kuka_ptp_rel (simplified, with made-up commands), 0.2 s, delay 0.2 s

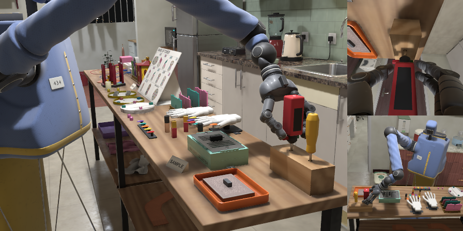R joints 123 3 -141 79 -76 7 123, 982 -194 979, 36 -58 -73, 85 53 -1, 54, tips 0 -41 176, 15 36 178, -15 36 177. Torso joints 552. Base. Camera 950 -1260 1300, -27 93 -25, 96 27 -4

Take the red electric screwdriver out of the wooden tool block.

PTP_REL {A1 0.27, A2 1.60, A3 1.30, A4 -0.97, A5 0.69, A6 2.88, A7 -2.55}
GRIP(59.8)
